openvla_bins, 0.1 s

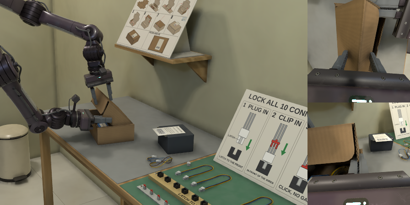R -184 69 1582, 92 4 38, 35 31 -88, 2. L -217 -13 1663, 15 92 37, -92 26 -28, 55. Base. Camera 1452, 3 -95 -30

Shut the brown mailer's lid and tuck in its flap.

128 128 128 128 128 128 0 128 128 128 128 128 128 127 128 128 128
